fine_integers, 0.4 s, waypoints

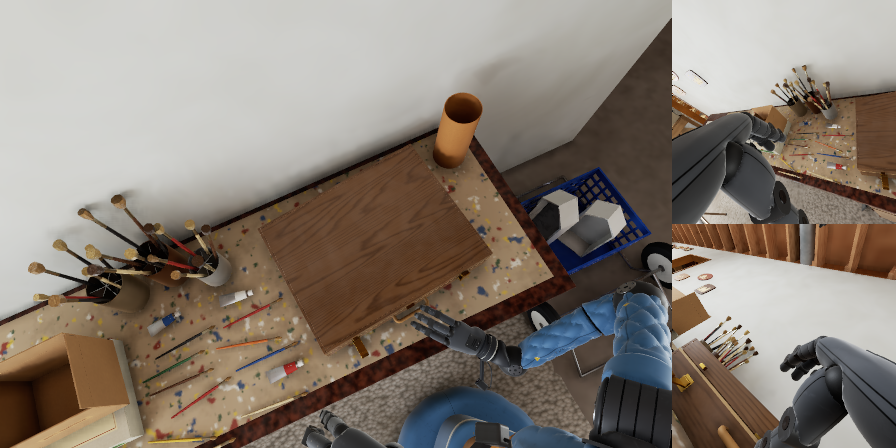R 365 -333 845, 88 -20 -42, 45 12 89, 83, tips 17 -3 124, 28 96 125, 6 96 125, -17 96 121. L 424 -86 1359, 0 0 -100, -100 0 0, 96, tips 17 13 122, 29 -106 123, 6 -107 125, -18 -107 121. Camera 435 -162 1944, 21 -30 -93, -93 -36 -9
36471,-33276,84527,14780,14668,7161,8276,1674,-314,12376,2808,9605,12475,560,9621,12476,-1701,9625,12111,42393,-8589,135898,22214,-22207,-52,9600,1687,1264,12196,2906,-10598,12349,560,-10691,12459,-1799,-10700,12100

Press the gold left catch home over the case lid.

42519,-25147,83153,14460,15255,7462,8303,1657,-336,12390,2853,9619,12473,560,9622,12475,-1748,9639,12111,42382,-8589,135910,22213,-22205,-26,9600,1687,1264,12196,2906,-10598,12349,560,-10691,12459,-1799,-10700,12100
